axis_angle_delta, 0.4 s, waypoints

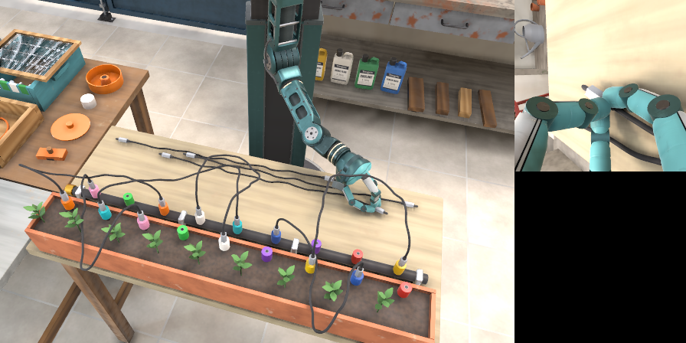R 447 233 27, 54 57 -62, -57 -30 -77, 0, tips 0 2 143, 10 6 151, -10 6 151. Base. Camera 1106 -78 982, -63 0 -78, 0 100 0

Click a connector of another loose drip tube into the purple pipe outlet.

position: -5.4 -0.6 2.6; rotation: -0.41 -0.33 0.85 14.5; gripper: 4.6; thumb: 0.0 2.0 -1.7; index: -4.2 -2.4 -4.7; middle: 4.1 -2.4 -4.7
base: 0.0 0.0 0.0
